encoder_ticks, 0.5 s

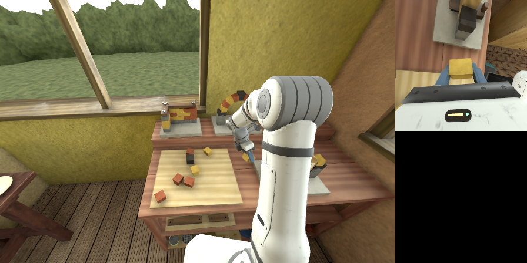R joints -7 25 112 -31 56 -87, 522 -42 184, -8 -44 -89, -90 -36 26, 48. Torso joints 531. Base. Head 8 39. Camera 8 161 753, 77 10 -63, 13 -99 0
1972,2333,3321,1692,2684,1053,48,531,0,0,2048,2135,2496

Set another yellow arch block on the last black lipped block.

2098,2306,3379,1432,2582,1299,40,531,0,0,2048,2135,2496
